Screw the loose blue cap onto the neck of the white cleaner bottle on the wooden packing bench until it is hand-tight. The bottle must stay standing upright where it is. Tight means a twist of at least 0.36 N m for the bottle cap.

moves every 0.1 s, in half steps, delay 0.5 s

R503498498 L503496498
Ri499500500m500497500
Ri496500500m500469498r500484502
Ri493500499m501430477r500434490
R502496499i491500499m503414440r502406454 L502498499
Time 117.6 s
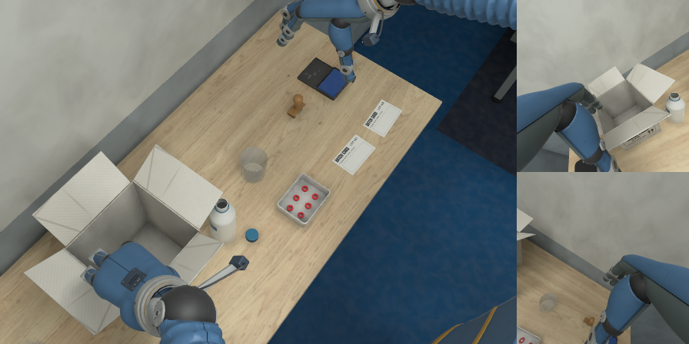C561 R542729454500600500420500560154t526483696i537667699m507668700r478668694e644625366 L458744316500600500580500440154t527517696i537333698m507332700r478331694e519639197

Rm503437432r504419417
Rm503473451r504463426
hold
Rm500498490r500500488
Rm500500493r500500497
Rt500501500i500496501 Lt500499500i500501500m500501500r500501500
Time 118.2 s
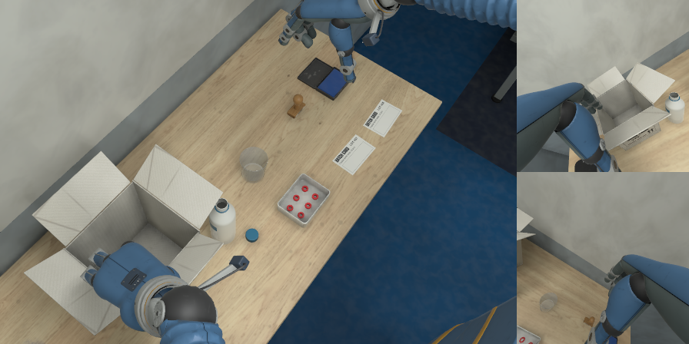C561 R542729454500600500420500560117t526483696i529667698m509583658r479584666e644625366 L458744316500600500580500440154t527517696i537333698m507332700r478331694e519639197

R500502488499504503500t500509502i500483502 Lt500491502i500509501m500509500r500509500
R492510469498510508500t500513502i500481502 Lt500489501i500513501m500512500r500512500
R484524441495520515500t500514502i500485501 Lt500484501i500514501m500512500r500512500
R474540415494528520500t500509500i499488500 Lt500488500i500512500m500512500r500512500
R469554399493534526500i499488500 Lt500488500i500511500m500512500r500512500
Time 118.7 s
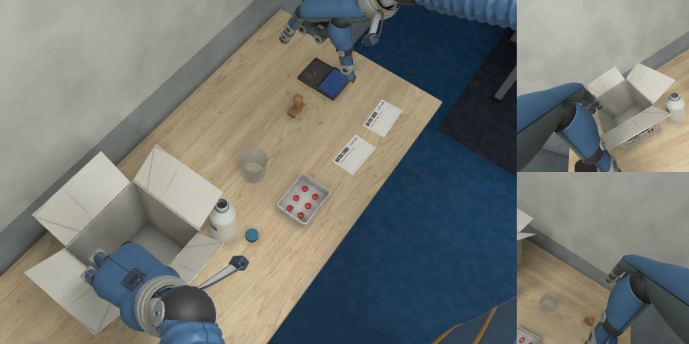C561 R542729454500600500420500560110t526482696i527667697m510570620r482564607e644625366 L458744316500600500580500440154t527517696i537333698m507332700r478331694e519639197

R467564393493536526500i500489500 Lt500488500i500511500m500512500r500512500
R468570395491538527500t500503498i500489500 Lt500494500i500505500m500511500r500510500
R468576397491538527500t500510500i500488500 Lt500496500i500504500m500505500r500505500
R471580402491538527500t500513500i500488500 Lt499500500i500500499m500499500r500503500
R472584404490538525500t500512500i500488500 Lt500494500i500504500m499500500
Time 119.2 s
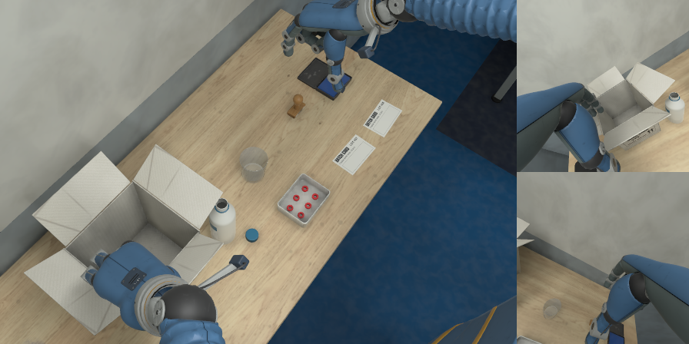C561 R538734445491600498428495569081t526499701i526642700m511570620r482565607e642622357 L458744316500600500580500440122t527499698i537352700m507349699r478349694e519639197

R473588406488536526500t500511500i500495500 Lt500498500i500502500m500502500
R474590407488536526500t500511500i500495500 Lt500494500i500504500r500501500
R475594409488536526500t500511500i500497500e418546491 Lt500501500i500499500
R476598414489536528500t500511500e424552525 Li500499500
R477602415488536526500t500511500e425560569
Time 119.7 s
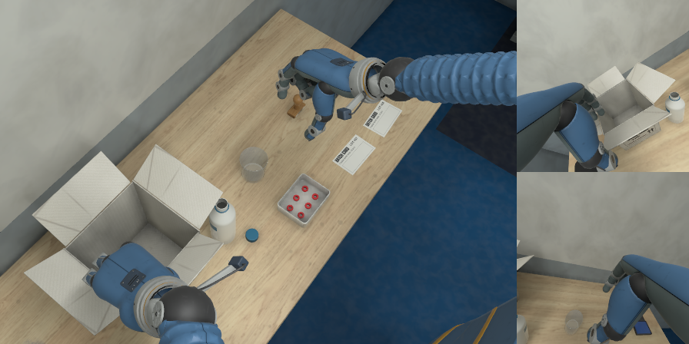C561 R529749423469595499452485587061t527510698i526624700m511570620r482565607e632623342 L457744316500600500580500440104t526490698i537361699m507359700r478360694e519639197

R476606418490536525500t500502500i500495500r500500499e418576588
R477608420488536526500t500509499i501488498m500500496r500500496e411592595
R476610422488536526500t500503500i500497500m500501500r499500500e402612596
R477612427488536529500i500503500m500500501r500500501e396628579
R478614429488534529500i499507501e389636542
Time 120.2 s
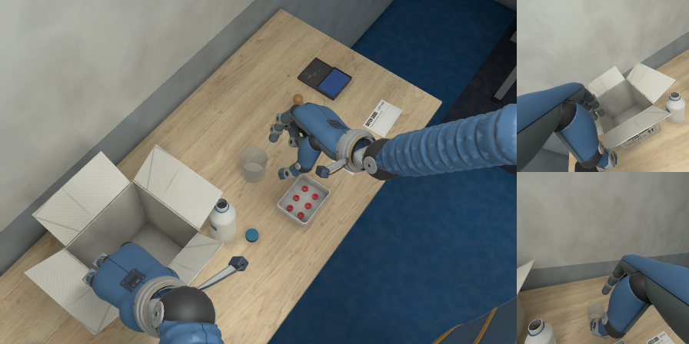C561 R521768405450587505481484597042t527526698i527618700m511570619r482565607e617631340 L457744316500600500580500440099t527487698i537362700m507362700r478361694e519639197

R478618433489534531500e388644507
R481620436491534530500
R485606448490530525500e415638497
R490582462493524519500e442616521
R496548479494514513500e470580536
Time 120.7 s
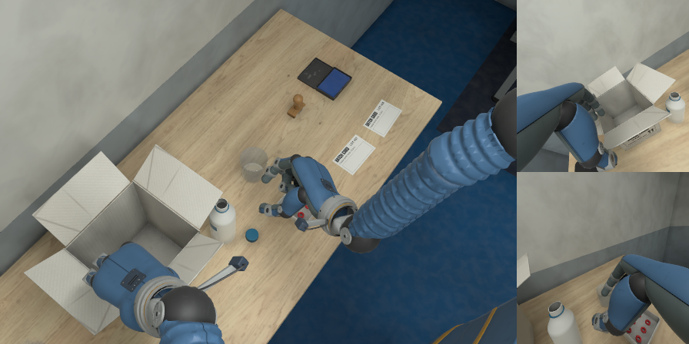C561 R515790389437576517513489599033t526533698i527615700m511570619r481565606e597652354 L457744316500600500580500440100t527488698i537362700m507362700r478361694e520639197

Re489544531 L507496503
hold
hold
R503498501499498498500
hold
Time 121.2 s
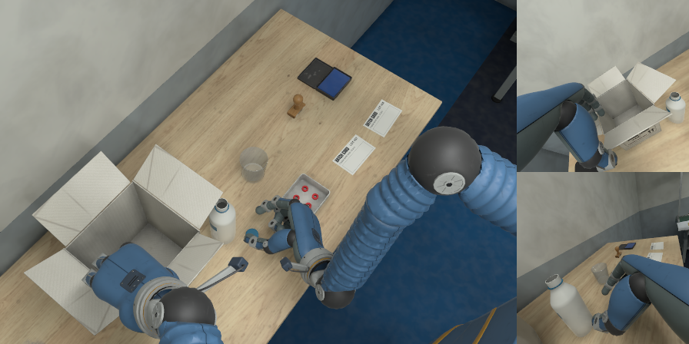C561 R510812379430565529536498593034t526533698i527617700m511570619r482565606e581678353 L457744316500600500580500440100t527488698i537362700m507362700r478361694e520639197

hold
R503496501
hold
R504494500 L506494501
R506492501 L508492502
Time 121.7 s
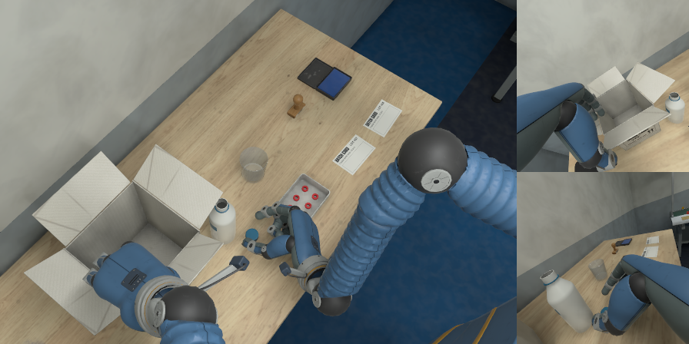C561 R510814378429564529537500593034t526533698i527617700m511570619r482565606e581679355 L458744316500600500580500440100t527488698i537362700m507362700r478361694e520639197

hold
R506494501
hold
hold
hold
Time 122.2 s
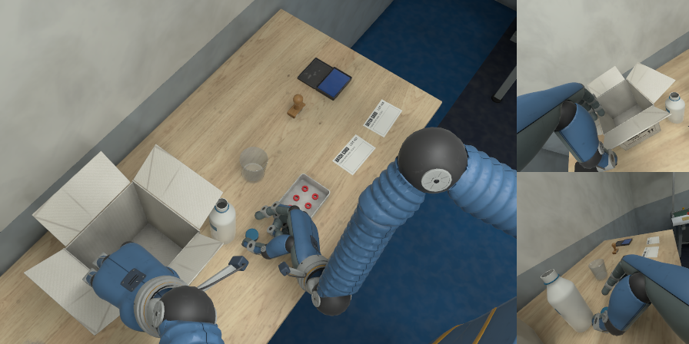C561 R510813378429564528537500593034t526533698i527617700m511570619r482565606e581679355 L458744316500600500580500440100t527488698i537362700m507362700r478361694e520639197

R498504501t500506500i500494500e495520515
R497514502t500507499i500493499m500500499r500500499e494534528 L504496500
R495528503t500504500i500496500m500500501r500500501e492554543
R498540504t500506499i501494499m500500499r500500499e491570553
R499546503t501512498i502487498m500500496r500500496e492578558
R501546502t500502500i500497500m500501500r500500499e492570543
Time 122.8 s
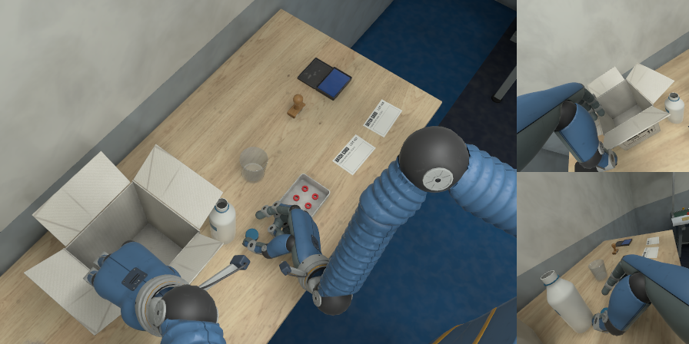C561 R511813378429564528537500593034t526533698i527617700m511570619r482565606e581679356 L458744316500600500580500440100t527488698i537362700m507362700r478361694e520639197

R503538501t500496501i499504501m500501502r500500502
R503530501
R504520500
R504512500
Rt498498500
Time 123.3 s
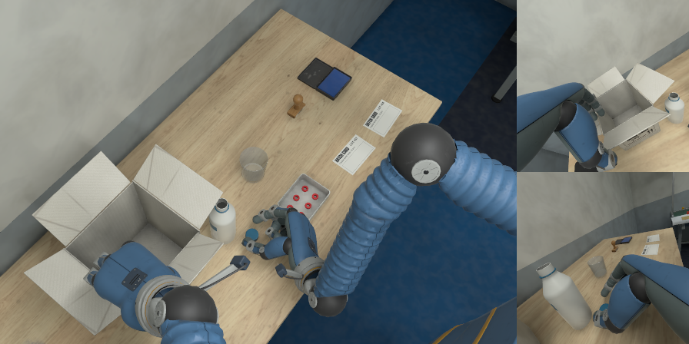C561 R509820379430565529537499593015t527545697i529604699m511569616r482565604e580690365 L458744316500600500580500440100t527488698i537362700m507362700r478361694e520639197

R503510501t497498500
Rt496498500
hold
Rt495498501i499501500
hold
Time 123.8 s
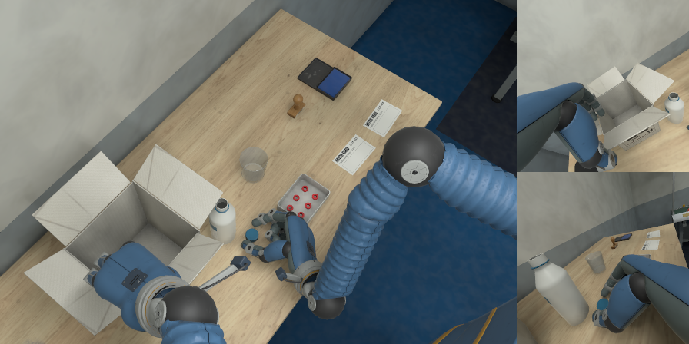C561 R509825379429564529537499593024t529540698i528610700m511570619r482565607e579694366 L458744316500600500580500440100t527488698i537362700m507362700r478361694e520639197

R503508498t494497501
R504502495t493497500i498502500
R504500495t496505500i500495500
Rt497505500
Rt498505500
R506500498t498506499i501494500
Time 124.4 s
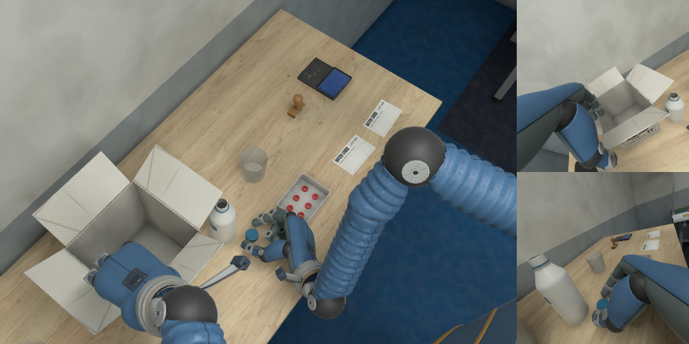C561 R509825379429564529537500593024t529540698i528610700m511570619r482565607e579694366 L458744316500600500580500440100t527488698i537362700m507362700r478361694e520639198

Rt498506499i501495500
Ri500495500
Rt498505499i500495499r500500499
Rt499514496i502486496m500499496r500500496
Rt500524493i504478493m500499495r500500495
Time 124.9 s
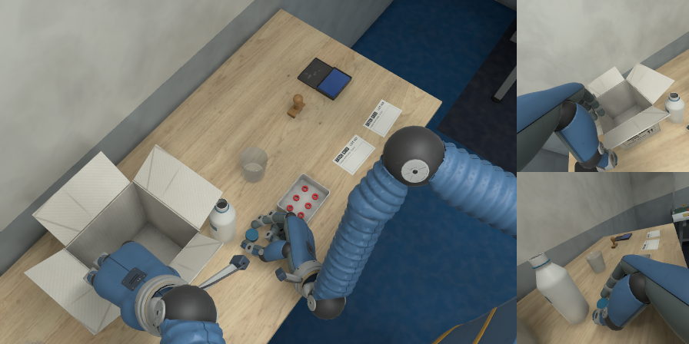C561 R509825378429564528537500593018t529544699i528606700m511570619r482565607e579694366 L458744316500600500580500440100t527488698i537362700m507362700r478361694e520639197

Rt500526492i504476492m500499495r500500495
R504486502t500526492i504476492m500500495r500500495 L512488504
R505466504m500500495r500500495 L525474510
R505444508500494500500t500523493i503478493m500500495r500501495 L542460518496506509500
R506432513500480500500t502519495i502482495m500500495r500501496 L559454526491514520500
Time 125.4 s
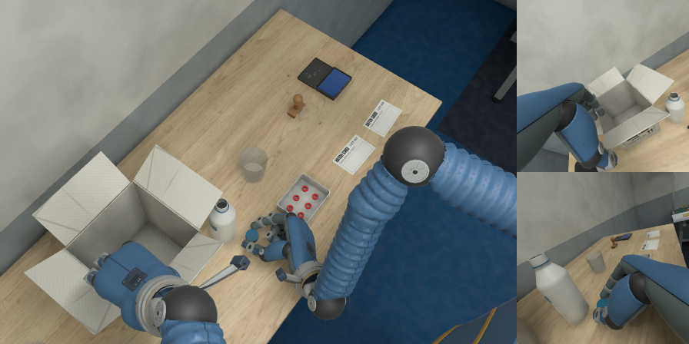C561 R509825378429564528537500593013t529547698i529602700m511570617r482565604e579694366 L458744316500600500580500440100t527488698i537362700m507362700r478361694e520639197

R506434517500466500500t503513497i501488497m500500495r500501496 L571456533486522530500e550456544
R507442522500458500500m500500495r500501496 L577460539484526534500
R506448525500454500500t503515496i502485496m500500495r500501496 L578470540482528535500
R503452524500454500500t502518495i502483495m500501496r500502497 L578482540482528535500
R502452522500452500500t502521494i502480494m500502497 L578494540484526534500e561462570
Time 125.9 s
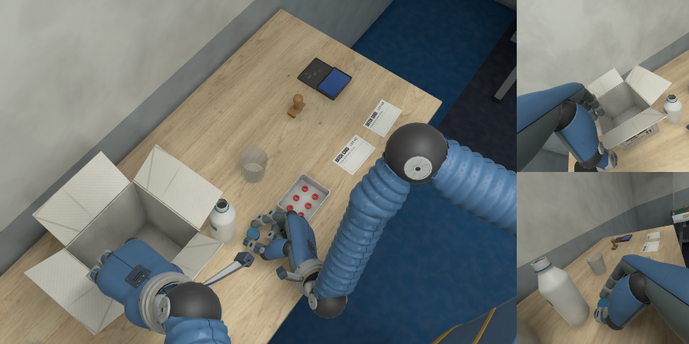C561 R510819379429564527536500593012t526548698i529601700m511570609r482565596e582687367 L461740318498600499579501439100t527488698i537362700m507362700r478361694e524635199

R502452522500452500500t503523493i503478493r500502499 L578504540484526534500e559468574
R501450523500454500500t503525492i504476492 L577512543484528534500e552476578
R500452526498454501500t503525493 L576520544484528534500e541486578
R498452527500454500500 L573528544484528534500e507504574
R497452528500454500500 L570536543484526534500e494512575
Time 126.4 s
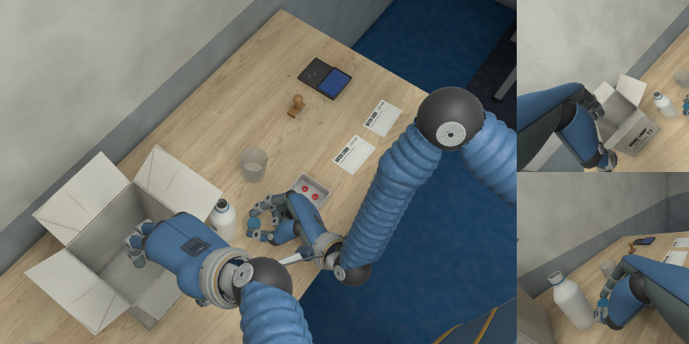C561 R510808382424564504505500600013t527547698i529602700m511571602r482568591e594673378 L475734325472596491565512425100t527488698i537362700m507362700r478361694e540624209

R494452528500452500500 L565542542484528534500
R491454527500452500500 L561548539483528532500
R492454529500452500500 L557552537483528532500
R489452528501454502500 L555556538483526532500
R487454527499454503500 L550558537484526534500
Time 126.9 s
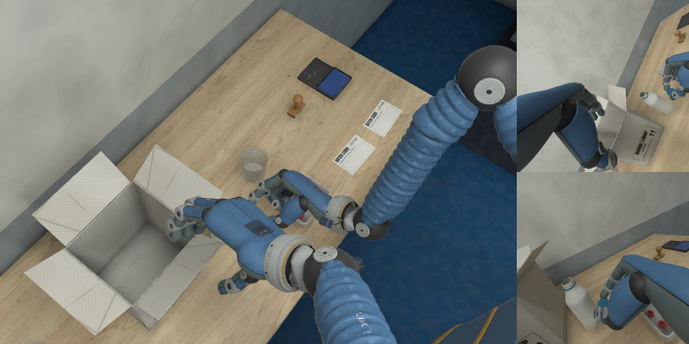C561 R509799385427564478471500596013t527548698i529601700m511572601r482569590e612664392 L489737334446584489545518412100t527488698i537362700m507362700r478361694e549621223

R481454526499454503500 L547562536484526534500
R478460526499456503500 L540560533484526531500
R478462526501462502500t504526493 L534556528487524527500
R480468525501466502500 L527550523487522525500e497546585
R481468522501470502500 L522546519489520524500e475552573
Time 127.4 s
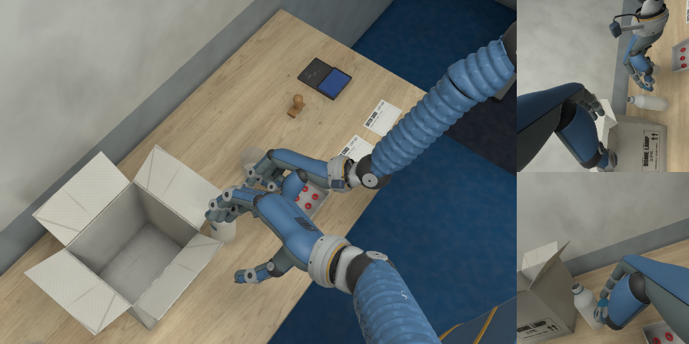C561 R507790389439565454440501580013t527548698i529601700m511572601r482569590e635665410 L500746343425566493523516404100t527488698i537362700m507362700r478361694e555623244

R479472523500472504500 L519544519488518522500e469554570
R480472525500474504500e528660544 L517544520488516522500e469558567
R476472525499472506500e499642524 L519554526490516521500e458570572
R471470521496466505500e465624508 L521570536490514518500e438594578
R460468516496460505500e431612492 L519588548494510513500e429614586
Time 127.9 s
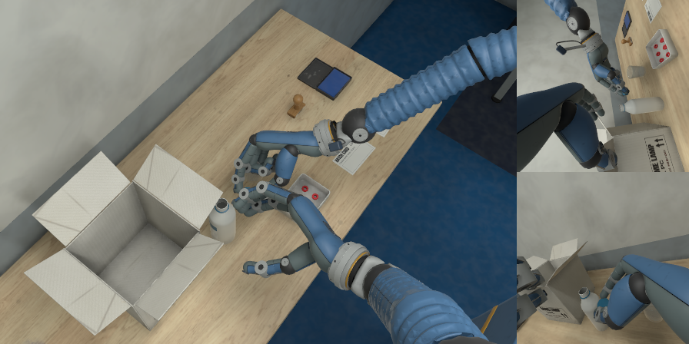C561 R504783392458565437418502557013t528548698i529601700m511572601r482569590e654689429 L507757351412547502502509400100t527488698i537362700m507362700r478361694e558631263

R454470510496456505500t504523493i503479494 L512602559e447622591
R452474507498456504500t504524493i503478493 L502608563e467618590
R453476501498458504500t504526492i504477493 L492604562
R457478499498462504500 L479596561500504500500e467606559
R466482495498470501500 L460592559e433614533
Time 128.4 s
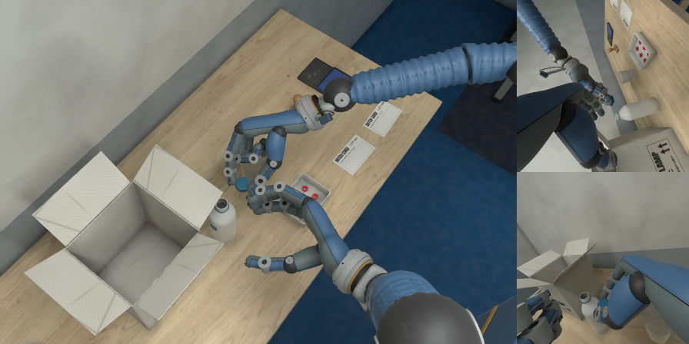C561 R500778397474566429407502536013t528548698i529601700m511572601r482569590e653714434 L511768357406533510490501401100t527488698i537362700m507362700r478361694e549646278

R476488492500480500500 L443582556e428606518
R487494491500490500500 L442562542e441582507
L453536527
Rt503525493i503477493 L477512512
Rt503518495i502483495r500500499 L490500504
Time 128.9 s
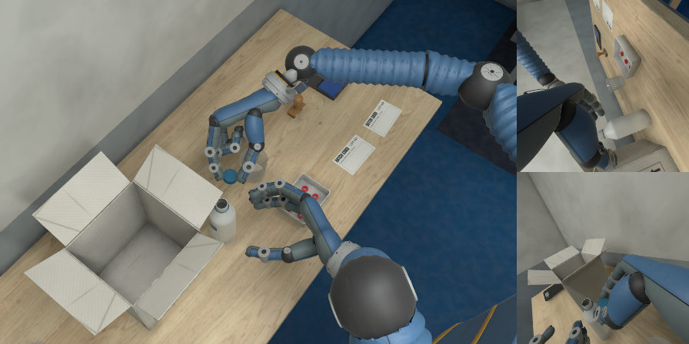C561 R491774399496564424400500505013t529548698i529601700m511572601r482569590e629724425 L510790371405530510490499401100t527488698i537362700m507362700r478361694e543670294

Rt502512497i501489497m500501499
R500496496t502511497i501490497
hold
Rm500500501r500500501
hold
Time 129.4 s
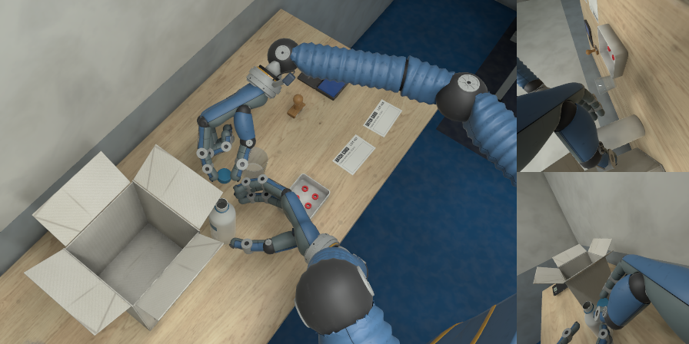C561 R489773399502564423400500498013t529548698i529601700m511572601r482569590e624725422 L501801379405530510489499401100t527488698i537362700m507362700r478361694e536680296

L501496494
L498496494
L497496492
hold
hold
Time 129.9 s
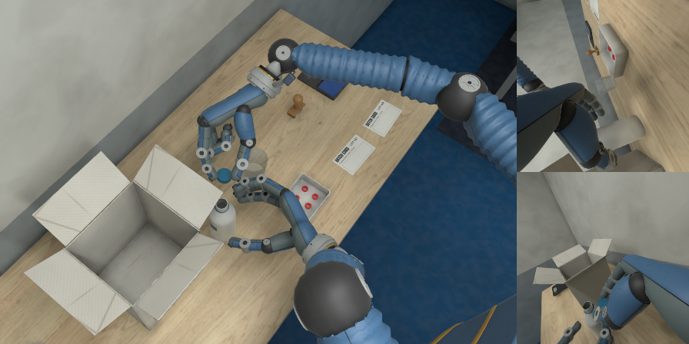C561 R489773399502564423400500498014t530547698i528602700m511573601r482569590e623725422 L500801379406531511488500401100t527488698i537362700m507362700r478361694e535679295

hold
R501496487 L494506499t500497500i500504500m500503500r500503500
R501496476 L486514500t500495500i500505500m500505500r500505500
R500496460 L469530501i500505500m500505500r500505500
R498496449 L461538501t500496500i500505500m500505500r500505500
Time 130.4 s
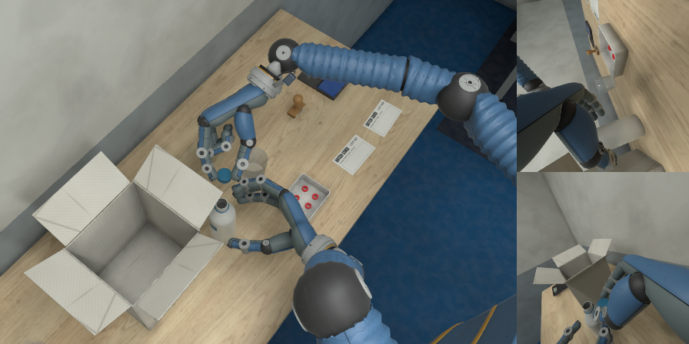C561 R489773399501564423400500498014t530547698i528602700m511573601r482569590e624725422 L500801379406531512488500401100t527488698i537362700m507362700r478361694e535679295

R499496443t500511497 L461538501t500496500i500505500m500505500r500505500
R498496442t500512497i502488497 L465534501t500496500
R500496445t500515496i502485496 L477522501t500495500i500503500m500501500
R500494452t501518495i503483495 L483514499t500498500i500501500m500501500
R501496461t501520495i503480495 Lt500496500i500503500m500502500
R501498471t502523494i503478494 Lt499501500i500499500m500501500
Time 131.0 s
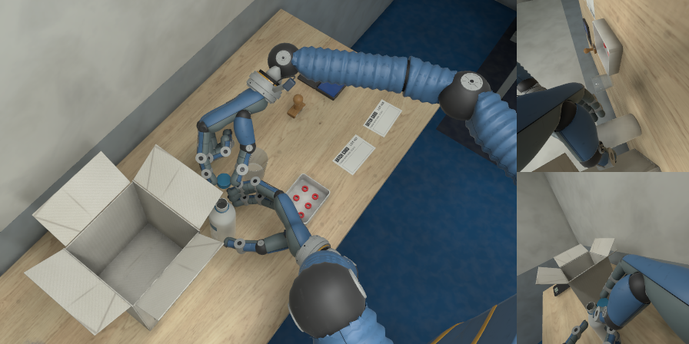C561 R488773393501564423400500498014t530547698i528602700m511573601r482569590e625724423 L495806379405531511488499401088t527483698i537369700m507368700r478367694e533685296

R501502480t501517496i502484496m500500499r500500499
R501504490t501511497i501489497
Lt500501500
hold
Rm500500501r500500501
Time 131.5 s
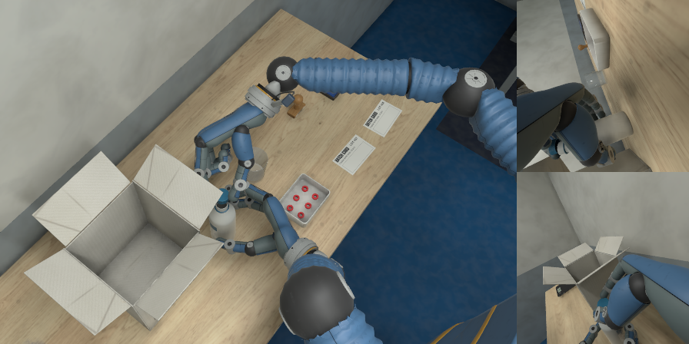C561 R488773383501564423400500498013t529548698i529602700m511573601r482569590e627722424 L490811380406531511488500401079t527477698i537373700m507372700r478370694e531688296

hold
hold
hold
hold
R500498493
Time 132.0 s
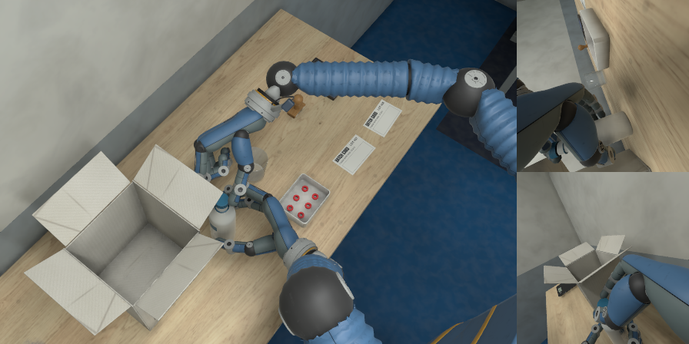C561 R488774382501564423400500498014t529547698i528602700m511573601r482569590e627723424 L490811380406531512488500401081t526479698i537371700m507372700r478370694e531688296

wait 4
R502498496
R502500496
R502504496
R501506497
R501506497
R501506497
hold
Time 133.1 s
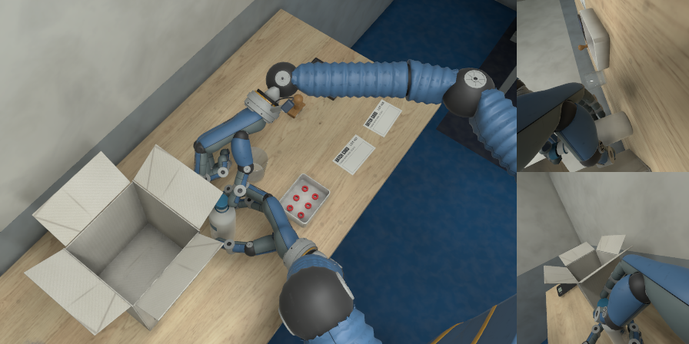C561 R488774382501564423400500498014t529547698i528602700m511573601r482569590e626723424 L490811380406531512488500401081t526479698i537371700m507372700r478370694e531688296

hold
hold
hold
R501502494 Lt500495500i500505500m500505500r500505500
R501506494
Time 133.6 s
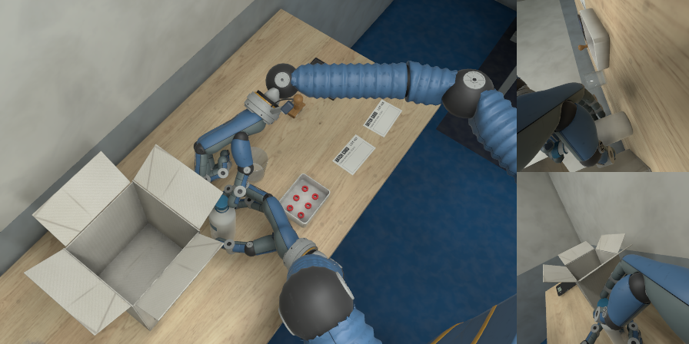C561 R488776382501564423400500498014t529547698i528602700m511573601r482569590e626724424 L490811380406531512488500401081t526479698i537371700m507372700r478370694e531688296

R502508496 Li500505500m500505500r500505500
R502506496 Lt500496500i500505500m500505500r500505500
R503502498500508500500e503514501 Lt500496500i500505500m500505500r500505500
R505502497502518499500t500512497i502488497e522504512 Lt500496500i500505500m500505500r500505500
R508500495502532499500t500515496i502485496 Lt500496500i500505500m500505500r500505500
R511500495503540501500t500518495i503483495 Lt500501500i501500500m499500500r500506500
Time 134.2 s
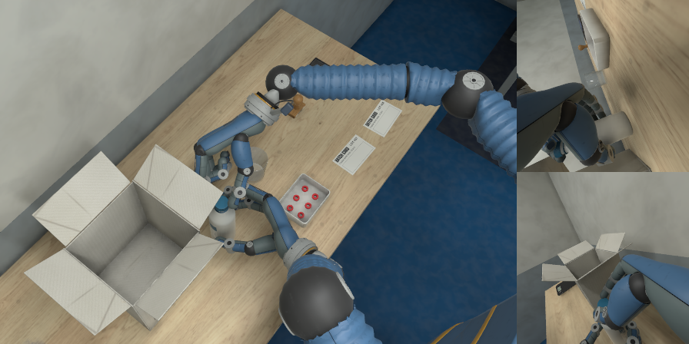C561 R488778382501564423400500498014t530547698i528602700m511573601r482569590e626724424 L490811380406531512488500401072t526475698i537376700m507377700r478375694e531688296

R511500495501546502500t500520495i503480494 Lt500491498i500504499m500502499
R511500495501548502500t500523494i503478493 Lt501481497i500509499m500504499
R510500494500548500500t501525493i504475492 Lt502474495i500514498m500507498r500504499
R511500491502544499500e512390490 Lm500507498
R510500489502540499500t500525493 Lt502475495i500515497m500510498
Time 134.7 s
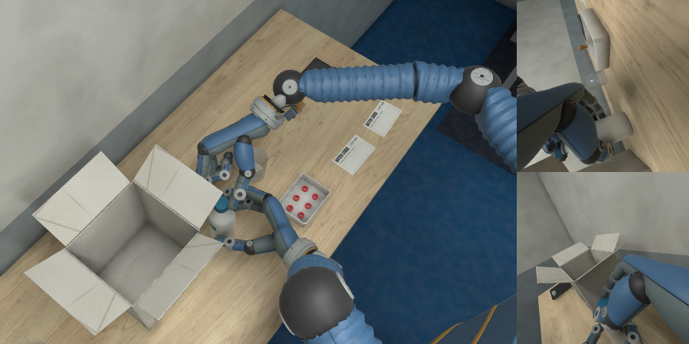C561 R488778382491564424401501512014t530548698i529602700m511573601r482569590e634721428 L490811380406531512488500401064t527472698i537381700m507382700r478383694e531688296

R507500486502534499500
R507500486502534499500 L502498496
R509498487502536496500e423342398
R508498490502540496500e411348376
R507500493504544495500e405366363
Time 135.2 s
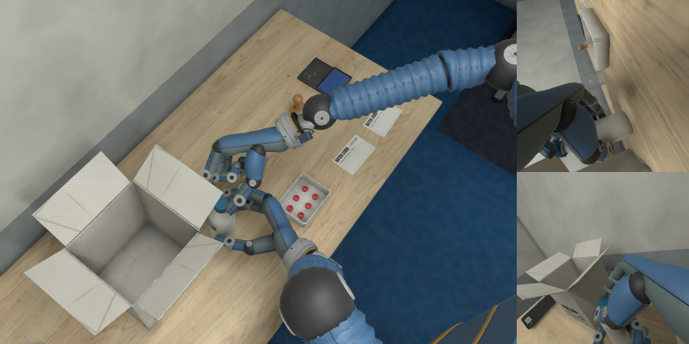C561 R488778381465563431411500545013t530548698i529601700m511573601r482569590e643700429 L490811380406531511488499401060t527468698i537382700m507382699r478384694e531688296

R507500493504546495500e403386353
R507500493504548495500e405406347
R506500491504548495500
R505500490504548495500
R505500490504546495500 L501498497
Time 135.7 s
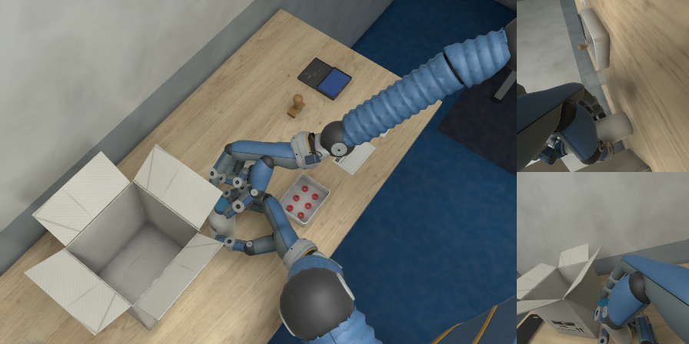C561 R489778380447562442427500568013t529548698i529601700m511573601r482569590e630667409 L490811380406531511488500401060t527469698i537383699m507383700r478385694e531688296

R502500489502546496500
R504500488503546498500 Lt500474496m501508498
R502500489503548498500e434494357
R504500488503546498500t501517495i502483495e445502381
R503500486503542498500t500505499i500495499e457510418
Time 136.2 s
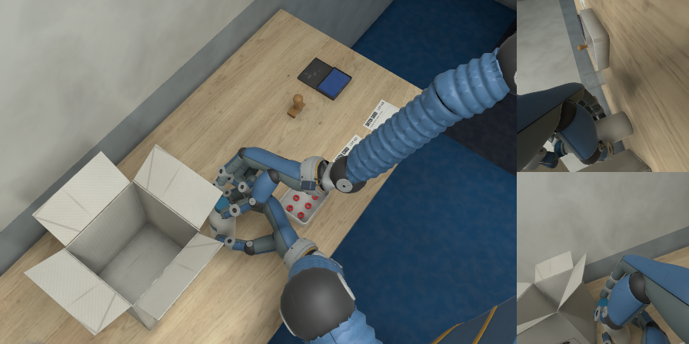C561 R489778381431563464454501589013t529548698i529601700m511573601r482569590e613650378 L490811380406531511488499401060t527469698i537383699m507383700r478384694e531688296

R502500489502534499500t500499500i500501500e468516454
Rt500498500i500502500e478516481
Rt500497500i500503500
R502500496t500496500i500504500m500500501r500500501
R502498496500500500500t498496500i499504500m500499508r500498507
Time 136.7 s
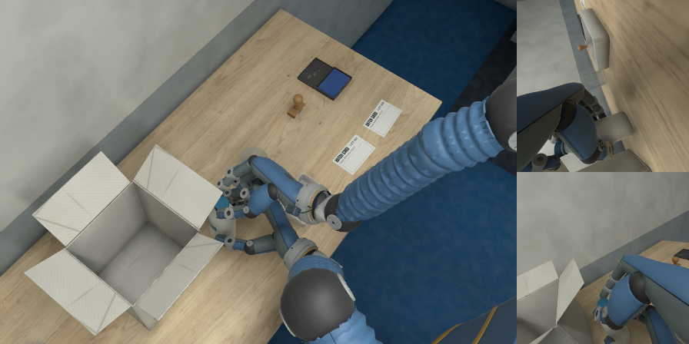C561 R489778381424564488485500599014t530547698i529602700m511573601r482569590e602646352 L490811380406531511488499401060t526469698i537383699m507383700r478384694e531688296

Rm500499509r500496510
Rt497499500m499500509r500496511
Rm499500504r500499508
Rm500500503r500500506
Rm500500503r500500504
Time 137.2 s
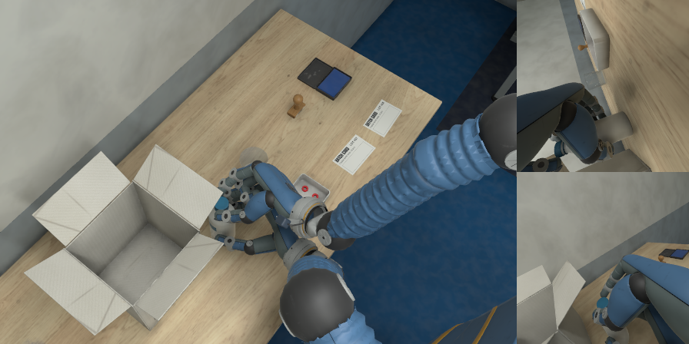C561 R489779380423564495494500600021t529542698i528607700m511572603r482568592e600647349 L490811380406531511488500401060t526469698i537383699m507383700r478384694e531688296

R500496500m500500503
Rm500500503
Rm500500504
hold
Rm500500503
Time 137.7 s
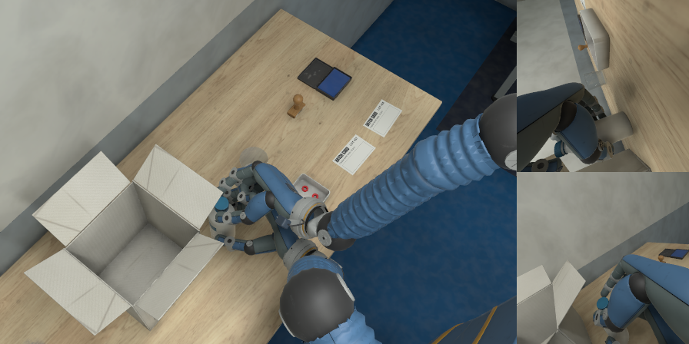C561 R489778380423564495494500600023t527541698i528609700m511571612r482565605e600647348 L490811380406531511488500401060t526469698i537383699m507383700r478384694e531688296

Rm500499502
Rm500499502
R502496499500494500500
R503498501500486500500 Lt502474495i499515498
R500498504500474500500
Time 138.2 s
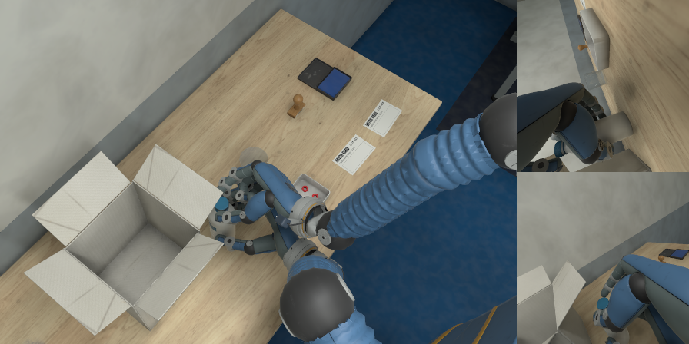C561 R489778380423564495494500600022t527541698i528609700m511571618r482565606e600647349 L490811380406531511488500401060t526469698i537383699m507383700r478384694e531688296

R500498507500464500500
R499496510500456500500
R502496511500452500500
R502496511498452501500
R501496509498452501500
R498496508498452501500
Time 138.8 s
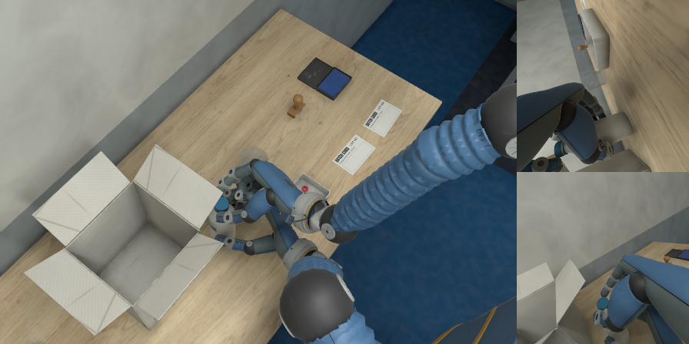C561 R489778380425564487482500598022t527541698i528609700m511570619r482565606e603647357 L490811380406531512488500401060t526469698i536383700m507383700r478384694e531688296

R498496508498452501500
R498496508500454500500
R498496508499454503500
R497496507499454503500
R495496508499454503500
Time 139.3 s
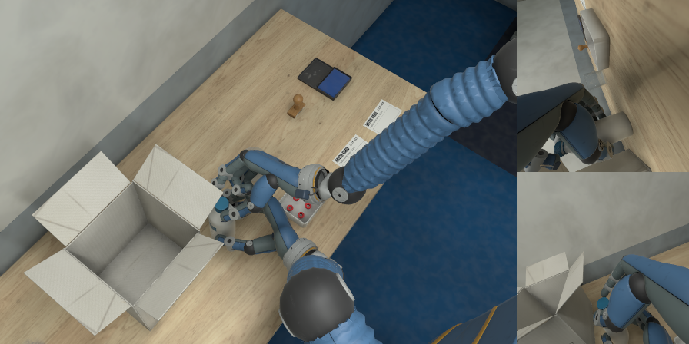C561 R489779381434565462450500587022t527541698i528609700m511570619r482565606e616653385 L490811380406531512488499401060t526469698i536383700m507383700r478384694e531688296

R496496509499454503500
R496496512499456503500
R496496517500458504500e548696590
R496496517500458504500e525684562
R496494512499458506500e499666536
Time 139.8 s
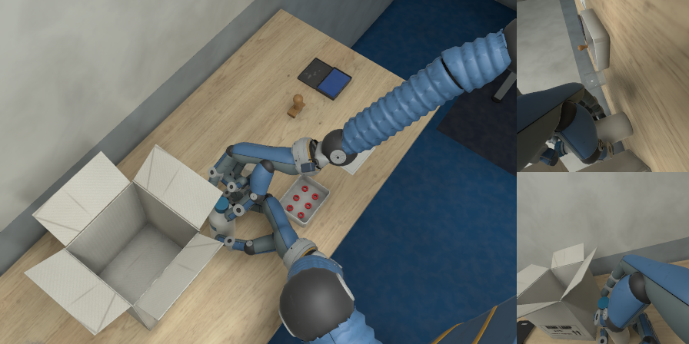C561 R488779380452565441423501564022t527541698i528609700m511570619r482565606e632670412 L490811380406531512488499401060t526469698i536383700m507383700r478384694e531688296

R494494506496456505500e475644513
R493496504496456505500e452626495
R491496501496454505500
R492498498497456502500
R491498496497456502500
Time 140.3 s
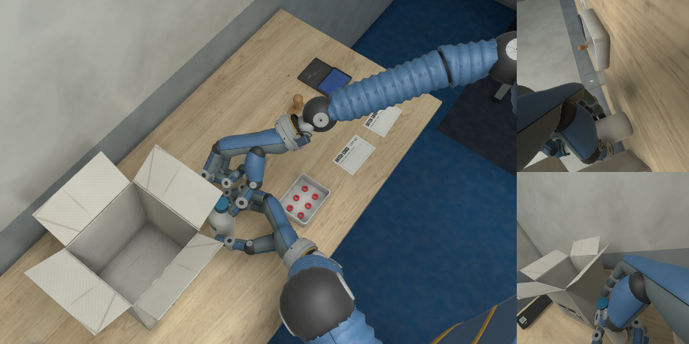C561 R488779382474566430407502536022t527541698i528609700m511570619r482565606e640702428 L490811380406531512488499401060t526469698i536383700m507383700r478384694e531688296

R491498494498456501500
R491496494498458501500
R493496493498460501500t500505500i500495500
R496496491500466500500
R498498489500472500500t500505500i501495500
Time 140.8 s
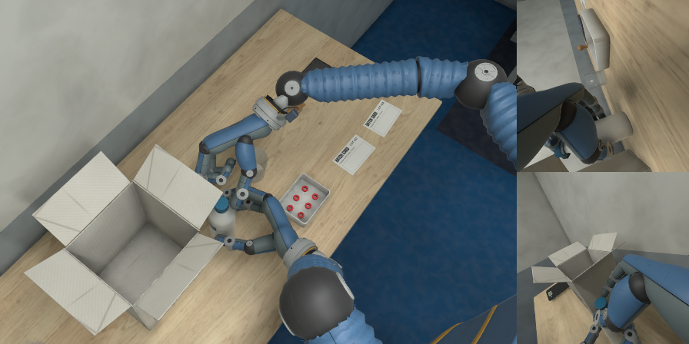C561 R488779383498565424400501503022t527541698i528609700m511570619r482565606e628721425 L490811380406531512488499401060t526469698i536383700m507383700r478384694e531688296

R502496489502478499500t500505500i501494500
Rt500503499i500497499
Rt500512497i501488497m500500497r500500497
Rt502521494i503480494m500499495r500500495
R507496493502502499500t502525492i504476492m500499495
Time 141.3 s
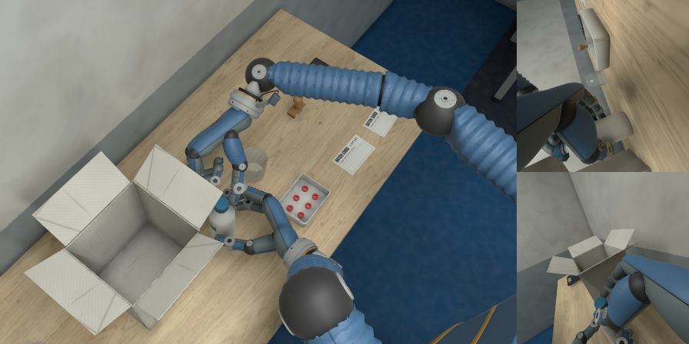C561 R487779383518564425403500476016t527545698i528605700m511570619r482565606e606727410 L490811380406531511488500401060t526469698i536383700m507383700r478384694e531688296

R507494493500510500500t502526492i504475492m500500495r500500495
R508494495500518500500m500500495r500500495
R509494496501526502500m500500495
R511496498501534502500m500500495r500501496
R512496497501540502500t504525493m500500495r500501496e600490574
